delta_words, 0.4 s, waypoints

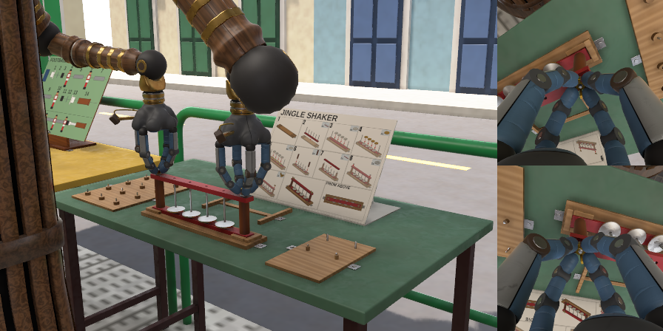R -19 384 1330, -1 100 0, -30 0 96, 14, tips 0 -17 179, 16 0 179, 1 17 179, -17 0 179. L -263 385 1553, 0 100 1, -90 0 44, 14, tips 0 17 179, 16 1 179, 0 -16 179, -17 0 179. Base. Camera 520, 0 24 97, 100 2 0

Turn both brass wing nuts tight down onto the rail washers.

R near 1 cw 52 close 3t500500500i501500500m499498500r500500500 L right 0 cw 52 open 1i500501499m500499500r502499498 B500500500
